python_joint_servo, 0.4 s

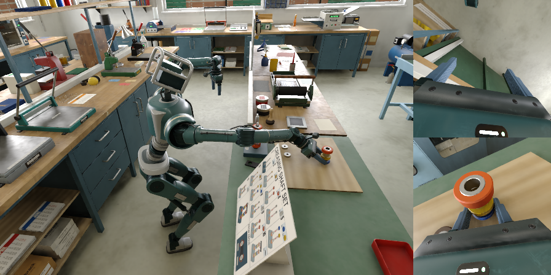R joints 100 40 -122 57 -129 50 84, 717 -489 24, 63 -55 -54, -66 -75 -1, 49. L joints 138 55 -117 103 -62 98 -137, 412 284 161, 0 0 -100, 0 100 0, 110. Torso joints 266. Base. Camera -134 -1245 807, 24 81 -54, 95 -31 -4
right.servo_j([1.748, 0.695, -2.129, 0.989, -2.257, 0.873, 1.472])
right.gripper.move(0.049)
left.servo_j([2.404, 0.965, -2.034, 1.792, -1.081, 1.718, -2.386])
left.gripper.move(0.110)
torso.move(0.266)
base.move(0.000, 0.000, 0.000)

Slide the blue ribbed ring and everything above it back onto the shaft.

right.servo_j([1.774, 0.703, -2.122, 1.006, -2.247, 0.891, 1.452])
right.gripper.move(0.039)
left.servo_j([2.406, 0.968, -2.034, 1.795, -1.082, 1.718, -2.386])
